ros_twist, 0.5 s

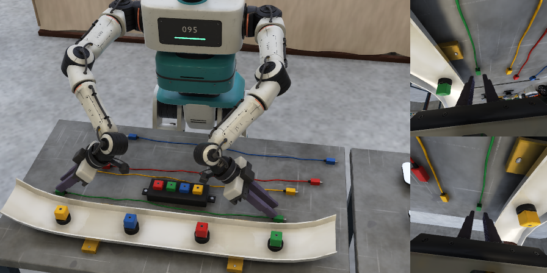R 583 -324 49, -3 -70 -71, 100 -4 0, 26. L 607 297 48, 3 70 -71, -100 4 0, 26. Base. Camera 1616 262 1192, -74 -11 -66, -13 99 -2

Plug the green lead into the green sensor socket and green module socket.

right_twist: {linear: {x: 0.002, y: -0.023, z: -0.056}, angular: {x: 0.00, y: 0.00, z: 0.00}}
right_gripper: {position: 0.026}
left_twist: {linear: {x: -0.001, y: 0.026, z: -0.055}, angular: {x: 0.00, y: 0.00, z: 0.00}}
left_gripper: {position: 0.026}
cmd_vel: {linear: {x: 0.000, y: 0.000}, angular: {z: 0.000}}
